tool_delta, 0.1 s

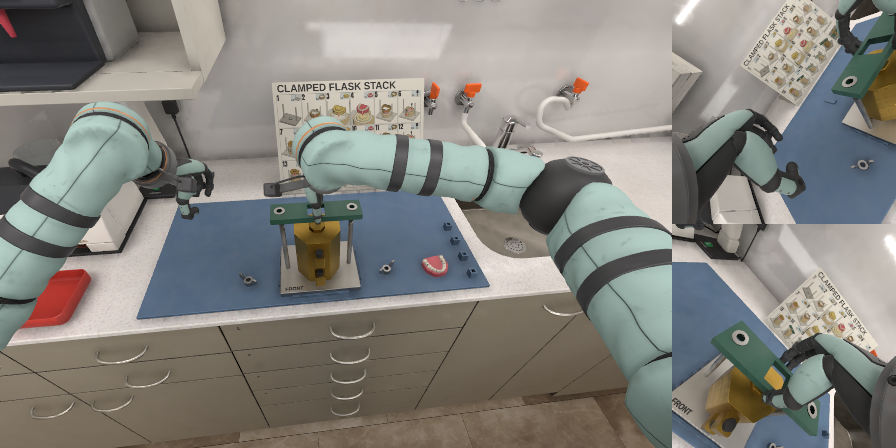R -33 391 445, 0 100 0, -12 0 99, 38, tips 12 14 105, 18 64 105, 3 65 106. L -231 366 423, 1 100 0, -15 0 -99, 22, tips 13 -15 90, 13 -64 92, 5 -36 62. Camera 581, 1 70 72, 100 -1 0

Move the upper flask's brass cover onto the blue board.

R489504487500500500485t502529492i499481495m500488497 L513497501501500498501t500501500i499500500m500500500
